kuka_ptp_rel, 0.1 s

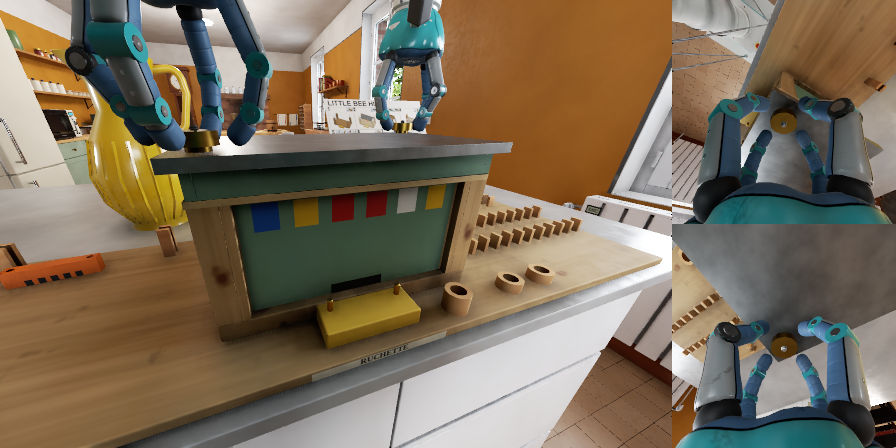R joints 100 58 -85 87 -72 88 -148, 508 -238 201, 0 1 -100, 96 28 0, 47, tips 0 -30 123, 29 0 123, 0 30 123, -29 0 123. L joints 133 31 -110 101 -44 61 150, 368 15 202, -1 0 -100, 21 98 0, 46, tips 0 30 123, 30 0 123, 0 -30 123, -30 0 123. Torso joints 481. Base. Head -17 24. Camera 165 -27 209, 87 -27 -41, -30 -96 0

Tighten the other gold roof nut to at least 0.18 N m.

R: PTP_REL {A1 0.08, A2 -0.14, A3 0.01, A4 -0.14, A5 0.04, A6 0.07, A7 0.03}
R: GRIP(39.8)
R: SET_thumb({thumb_x 0.0, thumb_y 5.7, thumb_z -0.1})
R: SET_index({index_x -4.1, index_y 0.0, index_z 0.1})
R: SET_middle({middle_x 0.0, middle_y -5.4, middle_z -0.3})
R: SET_ring({ring_x 5.1, ring_y 0.0, ring_z 0.1})
L: GRIP(39.8)
L: SET_thumb({thumb_x 0.0, thumb_y -4.3, thumb_z -0.3})
L: SET_index({index_x -3.8, index_y 0.0, index_z 0.0})
L: SET_middle({middle_x 0.0, middle_y 6.2, middle_z -0.1})
L: SET_ring({ring_x 5.1, ring_y 0.0, ring_z -0.1})
